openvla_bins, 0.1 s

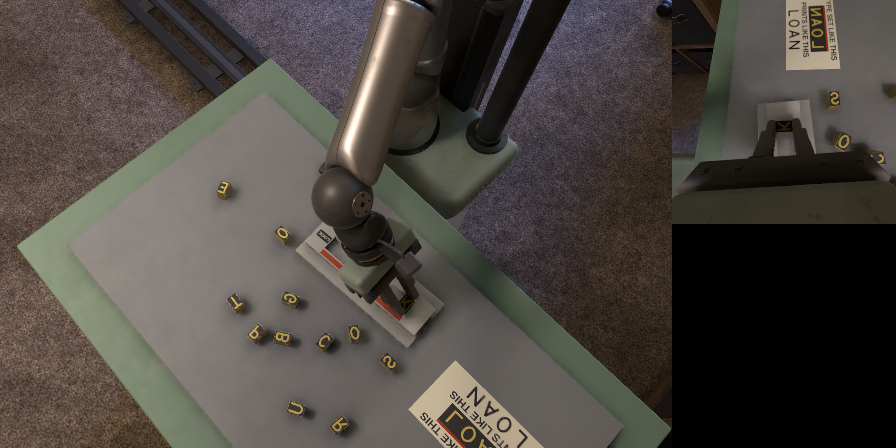R 101 112 856, 42 65 64, -67 69 -27, 23. Base. Camera 1747, 0 -37 -93

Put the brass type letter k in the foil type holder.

129 129 128 128 128 128 0 128 128 128
